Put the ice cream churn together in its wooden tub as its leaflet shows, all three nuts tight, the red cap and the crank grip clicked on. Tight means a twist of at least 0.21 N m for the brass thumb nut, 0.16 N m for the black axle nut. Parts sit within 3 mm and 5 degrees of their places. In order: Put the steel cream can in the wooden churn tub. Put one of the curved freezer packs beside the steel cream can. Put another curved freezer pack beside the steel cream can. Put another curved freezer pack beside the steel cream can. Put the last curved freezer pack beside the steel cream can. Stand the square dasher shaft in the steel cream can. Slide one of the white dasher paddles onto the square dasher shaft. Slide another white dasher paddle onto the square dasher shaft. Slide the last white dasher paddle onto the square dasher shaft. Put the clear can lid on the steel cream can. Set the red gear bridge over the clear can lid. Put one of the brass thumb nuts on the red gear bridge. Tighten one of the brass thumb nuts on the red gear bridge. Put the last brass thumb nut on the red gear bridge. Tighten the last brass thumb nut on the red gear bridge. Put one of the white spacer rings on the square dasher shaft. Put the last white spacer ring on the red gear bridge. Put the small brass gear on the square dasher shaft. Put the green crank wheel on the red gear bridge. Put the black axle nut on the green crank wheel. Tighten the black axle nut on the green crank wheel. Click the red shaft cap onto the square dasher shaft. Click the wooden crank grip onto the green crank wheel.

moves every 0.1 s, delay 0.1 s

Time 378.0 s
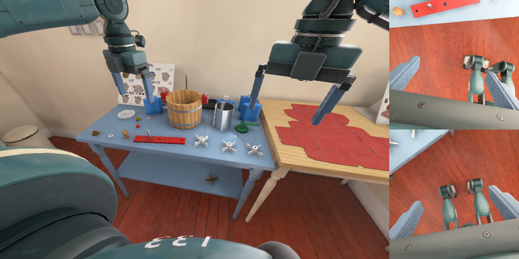C539 R544541314500600500588500452110e594518267 L452549352501600500588499452111e397503301 E529539

hold
R500497500 L500497500
R500490500e500491500 L500490500e500491500
R500482500e500482500 L500482500e500482500
R500476500e500477500 L500476500e500477500
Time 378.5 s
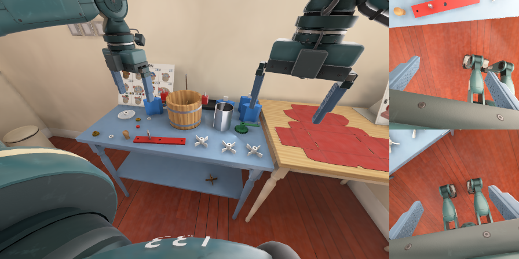C539 R544541314500600500588500452110e593519266 L452548352501600500588499452111e397504301 E529539

R500475500e499476500 L500475500e501476500
R500477500e500477500 L500477500e501477500
R500483500e501481500 L500483500e499480500
R500491500e502489500 L500491500e499488501
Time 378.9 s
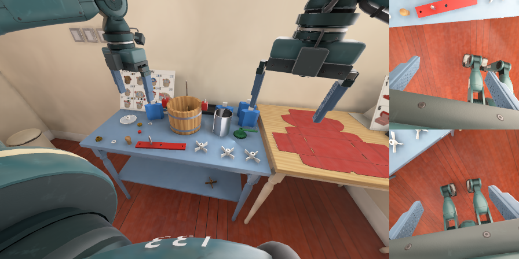C539 R544540314500600500588500452110e593518267 L452548352501600500588499452111e397504301 E529539

R500498500 L500498500
hold
hold
hold
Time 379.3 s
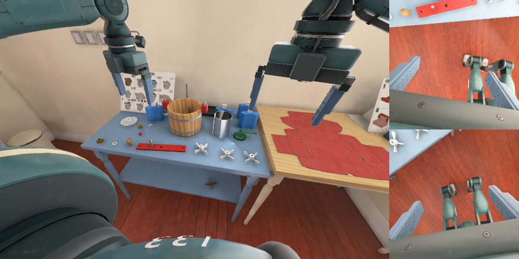C539 R544542314500600500588500452110e594518267 L452549352501600500588499452111e396503302 E529539

hold
B503501505
B510505514
B518509527
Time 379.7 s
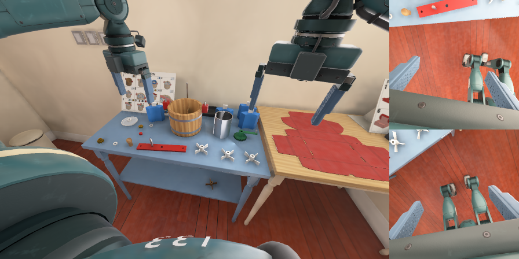C539 R544541314500600500588500452110e594518266 L452549352501600500588500452111e397503302 E529539

B526514539
B532517550
B538521559
B543524567
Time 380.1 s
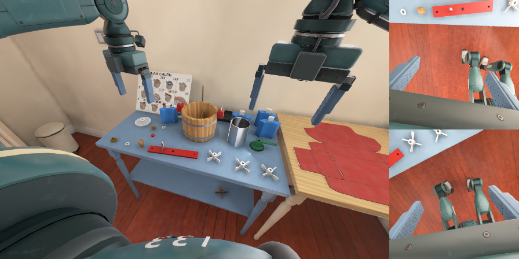C539 R544541314500600500588500452110e594518262 L452549352501600500588500452111e398503302 E529539

B547526573
B549527576
B550528578
B550529578
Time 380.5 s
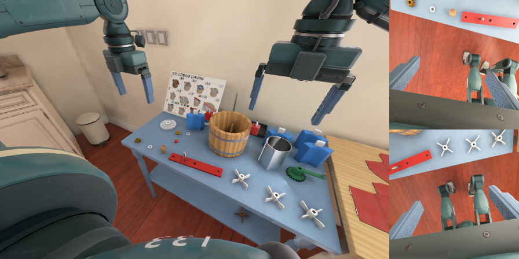C539 R544541314500600500588500452110e595518261 L452549352501600500588499452111e398503301 E529539

B549528576
B546526572
B542523566
B536520557
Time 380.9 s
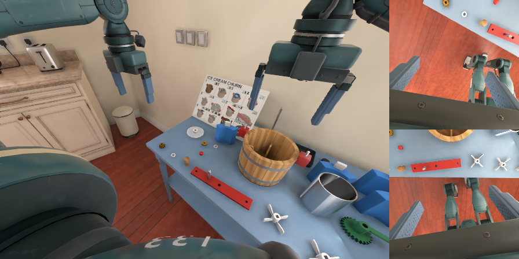C539 R544542314500600500588500452110e594518261 L452549352501600500588499452111e398503301 E529539

B530517548
B524513537
B517508526
B509504513
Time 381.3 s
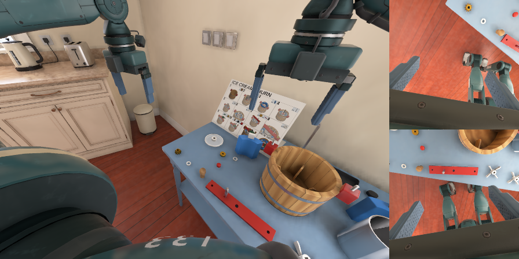C539 R544541314500600500588500452110e594518264 L453549352501600500588499452111e397503301 E529539

hold
hold
hold
hold
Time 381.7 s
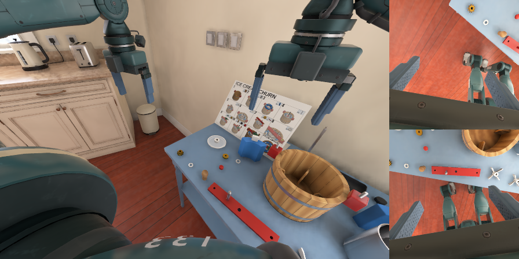C539 R544541314500600500588500452110e594518267 L452549352501600500588499452111e396503302 E529539

hold
E491500
E467500
E434500
E400501
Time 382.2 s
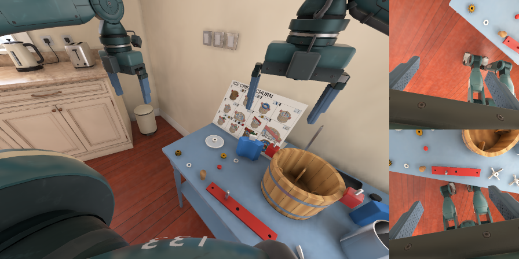C539 R541541316500600500590500456110e592518270 L448549350501600500590499455111e394503298 E527539

E375501
E363501
E366500
E385500
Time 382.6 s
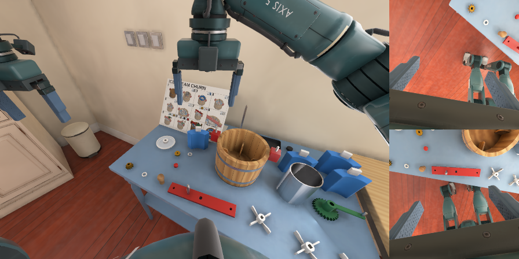C539 R497541326500600500600500501110e563518308 L398549313501600501600499501111e374503242 E499539

E416500
hold
hold
hold
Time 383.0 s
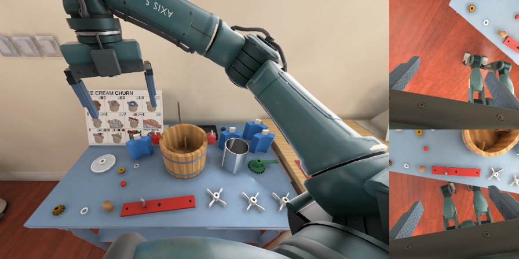C539 R458541317500600500591500542110e525518328 L372549266500600501591499541111e379503191 E476539

hold
hold
hold
hold
R508505504500504500500e511498503 L508507507500506500500
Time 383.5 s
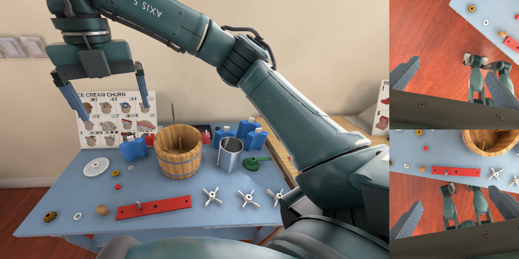C539 R455541315500600500590500544110e523518328 L372549262500600501590499544111e380503188 E474539

R518511509500509500500e525495506 L517515514500512500500
R532519516500515500500e545491508 L526522521499518500500
R543525521500520500500e559486505 L529524524499521500500
R549528524499523500500e563492503 L524520519500517500500
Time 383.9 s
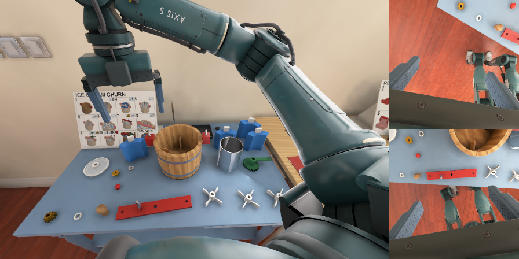C539 R465547320500600501596500529110e533516330 L380556269500600500597500525111e380501193 E474539

R551530525499524500500e559507503 L515513512500511500500
R551530525500524500500e555516501 L506506505
R550531525500524500500e552520498 L502503502
R550530525500524500500e550521494 L500500500501500500500
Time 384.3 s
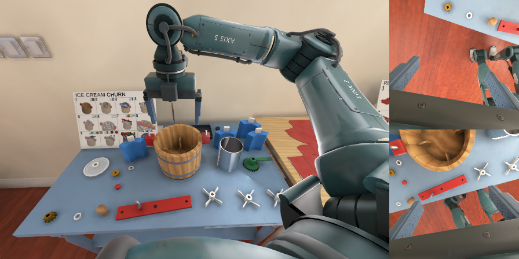C539 R487560331500600500600500493110e559517331 L385561274500600499599500511111e380499199 E474539

R551530525500524499500e548519490
R550530525500524499500e547519486
R549530525500524500500e542519484
R549532524500524500500e539520482
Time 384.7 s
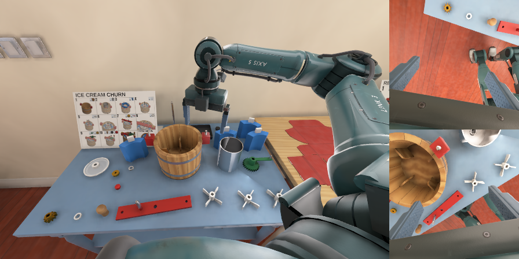C539 R508573342500600500591500459110e580526327 L385561274500600500599500511111e380500199 E474539

R547534523500524500500e534516481
R544537522500523500500e529520482
R539539520500522500500e523518484
R532538516500520499500
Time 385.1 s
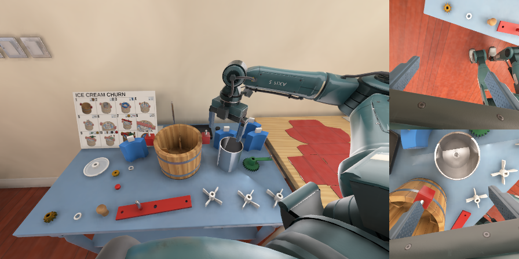C539 R528588352499600500571500430110e595534320 L385561274500600500599500511111e380500199 E474539

R524532512500517499500
R515523508500511500500 L500500500
R509515505500507500500
R504507502
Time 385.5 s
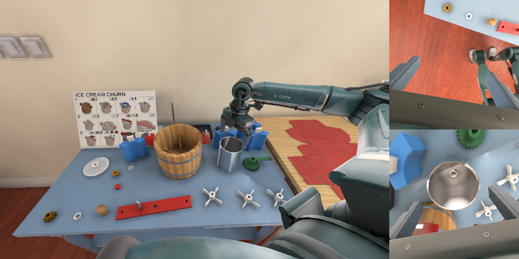C539 R537601356500600499555500416110e600539315 L385561274500600500599500511111e380500199 E474539

hold
hold
R500499500
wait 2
R500499500
hold
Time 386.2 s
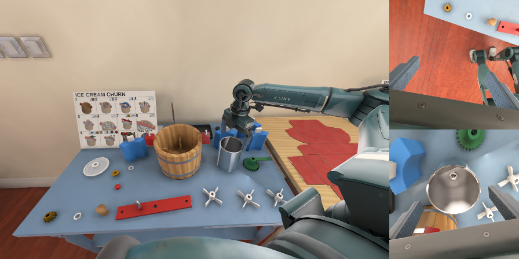C539 R538602357500600500553500415110e601539315 L385561274500600500599500511111e380500199 E474539

hold
hold
R500508500
R500517501501500500500
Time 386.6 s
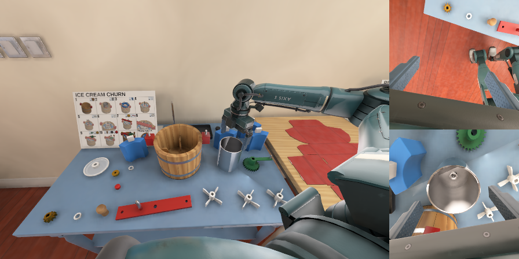C539 R538601357500600500553500415110e601539315 L385561274500600500599500511111e380500199 E474539

R500527501
R500530501
R500524500
R500513500500500501479
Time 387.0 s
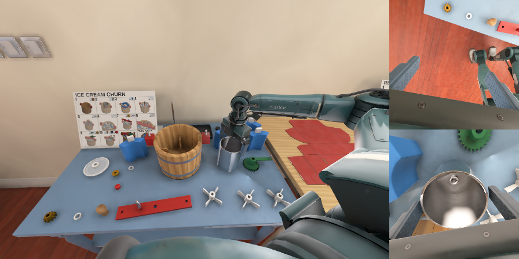C539 R538613357500600500554500416110e600541316 L385561274500600500599500511111e380500199 E474539

hold
R500501500
hold
R500499500
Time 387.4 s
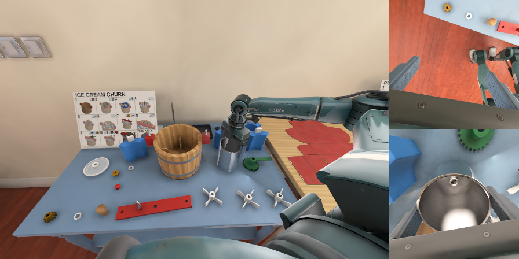C539 R538615357500600500554500416100e600542316 L385561274500600500599500511111e380500199 E474539

R500492500
R499482500
R496464500
R494449500
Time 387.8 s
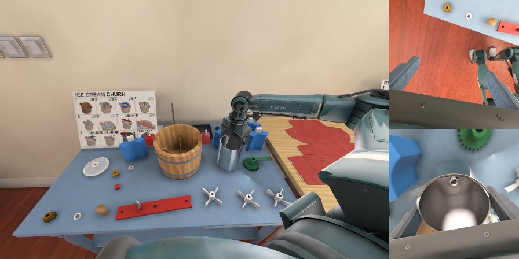C539 R538610357500600500553500416100e600542316 L385561274500600500599500511111e380500199 E474539

R491439500500499500500
R489437500500498500500e493481505
R486437500500498500500 L500500500
R484438501500497500500
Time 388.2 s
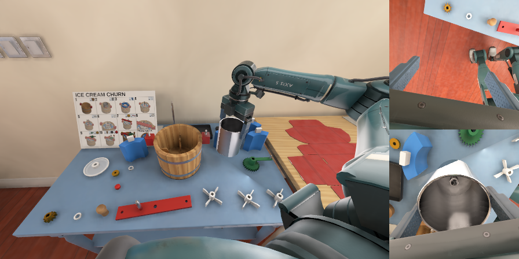C539 R534585357500600500555500416100e599536317 L385561274500600500599500511111e380500199 E474539

R478443501500497500500
R471450501501496500500
R461462501501495500500
R452474502500494500500e459480518
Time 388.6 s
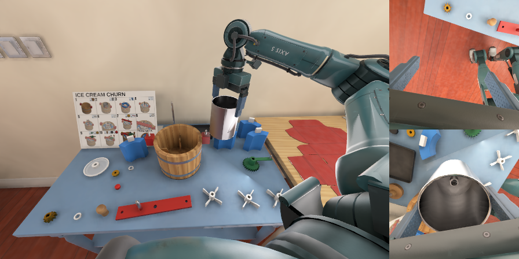C539 R523562357500600500559500419100e590528322 L385561274500600500599500511111e380500199 E474539

R445489502500493500500
R441501502501493500500
R443513502500493500500
R448521503500493500500
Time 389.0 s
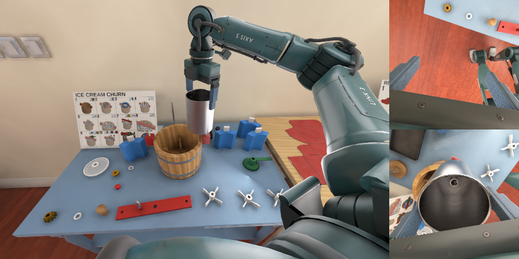C539 R499559358500600500567500425100e570521330 L385561274500600500599500511111e380499199 E474539

R457526503500495501500
R468525501500496501500
R480520501501497500500
R488513501
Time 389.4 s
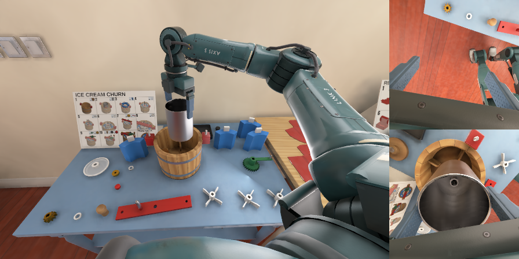C539 R483569359500600500572500431100e554524334 L385561274500600500599500511111e380499199 E474539

hold
R499501500
hold
hold
hold
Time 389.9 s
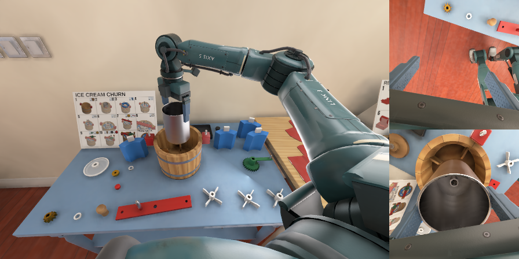C539 R481572359500600500573500431100e552526334 L385561274500600500599500511111e380500199 E474539

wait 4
R500507500
R500516501499500501500
R500525501
R499530501499500501500e501511502
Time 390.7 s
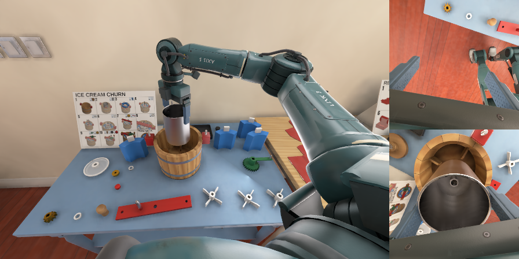C539 R481575359500600500573500431100e552528335 L385561274500600500599500511111e380500199 E474539

R499532501499500501500
R499528501
R500520500
R500512500
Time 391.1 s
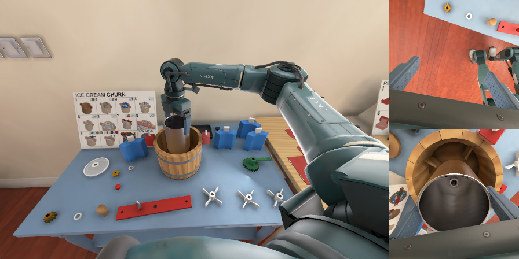C539 R480588360498600499573500431100e553533335 L385561274500600500599500511111e380500199 E474539

R500510500
R500513500
R500521500
R500528500
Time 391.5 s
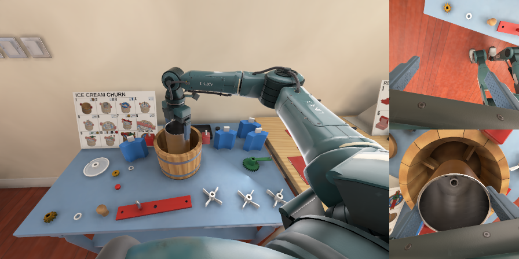C539 R480594359498600499573500431100e553536336 L385561274500600500599500511111e380500199 E474539

R499532500
R499530500
R499521500
R500511499
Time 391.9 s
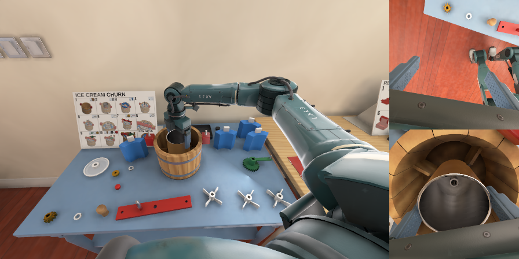C539 R480607360498600499573500431100e552542336 L385561274500600500599500511111e380500199 E474539

R500503500
hold
R500501500
hold
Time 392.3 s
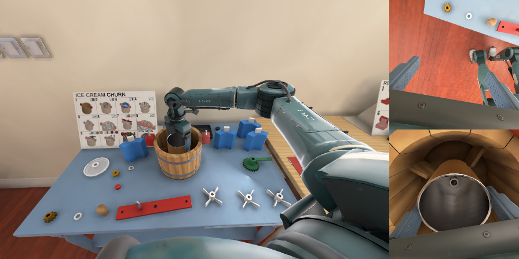C539 R480610360498600499573500431100e552543336 L385561274500600500599500511111e380500199 E474539

R500499500500500500500
hold
hold
hold
R500500500500500500514
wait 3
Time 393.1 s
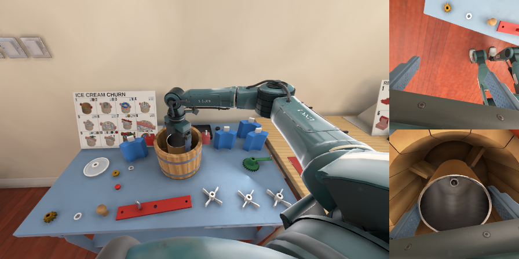C539 R480610360499600499573500431110e552543336 L385561274500600500599500511111e380500199 E474539

hold
R501495500500501501500
R503487500500502501500
R510472502500507500500
R518459504500514500460
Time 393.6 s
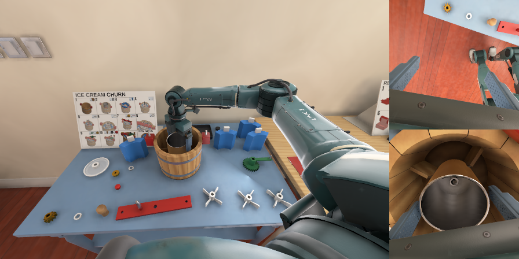C539 R481608359498600499572501430110e553542336 L385561274500600500599500511111e380500199 E474539

R531455507500523500460
R543458510499531500460
R552468513499537499460
R558479514499541499460
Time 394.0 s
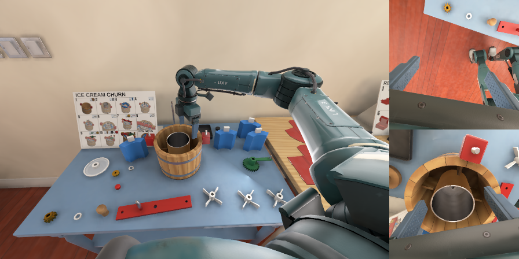C539 R493590363497600500546501411092e565535334 L385561274500600500599500511111e380500199 E474539

R562492515499542499462
R565502516500542499500
R565510516500542499500e539503480
R565516516499542499500
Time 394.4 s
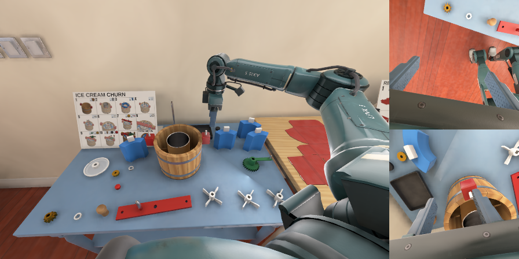C539 R519585369498600501487500401056e583534327 L385561274500600500599500511111e380500199 E474539

R565518516499542499500
R565520516499542499500
R564519516500542500500
R563519516500541500500
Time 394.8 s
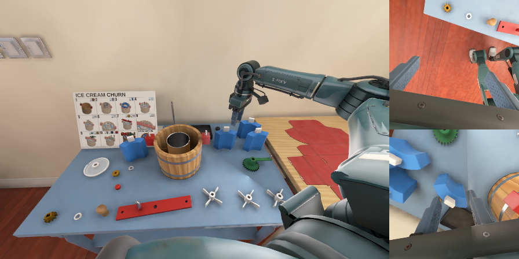C539 R547592376499600500431500428045e597537318 L385561274500600500599500511111e379500199 E474539

R557516514500537499500
R549514512499531499500
R535510509500523500500
R522506505500515500500
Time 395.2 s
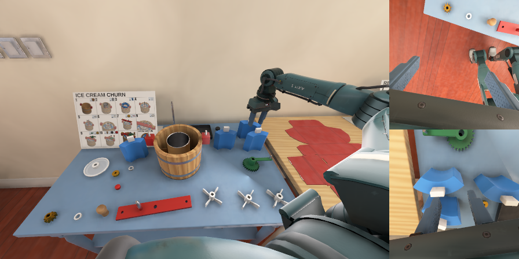C539 R572600382500600500403500475045e602540313 L385561274500600500599500511111e379500199 E474539

R510503502500507499500
R503501501
hold
hold
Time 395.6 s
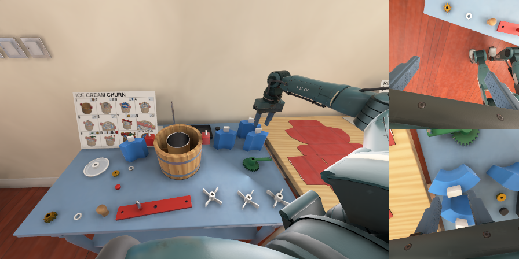C539 R578601384500600500401500489045e603541313 L385561274500600500599500511111e380500199 E474539

hold
hold
R499500500
hold
R499500500
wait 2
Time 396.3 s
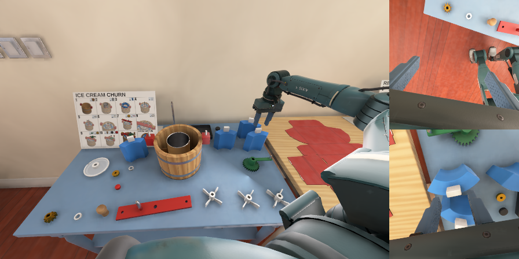C539 R577601384500600500401500488045e603541313 L385561274500600500599500511111e380500199 E474539

R500506501
R501513501
R501520501
R501523501
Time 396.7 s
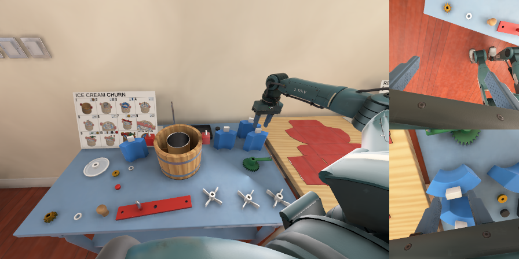C539 R578605384500600500401500488045e603541313 L385561274500600500599500511111e380500199 E474539

R500518500
R500509500500500501473
R500503500
hold
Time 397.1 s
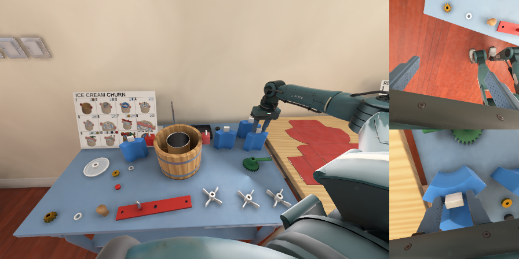C539 R578611384499600500401499488036e602543314 L385561274500600500599500511111e380500199 E474539

hold
hold
hold
R500499500
R500491500
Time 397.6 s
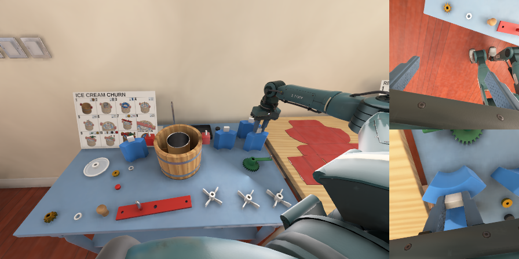C539 R578611384500600500401500488028e602543314 L385561274500600500599500511111e380500199 E474539

R499480500e502492498 Le500501500
R494462499500498500500
R489446498500496500500
R480441498501493500500
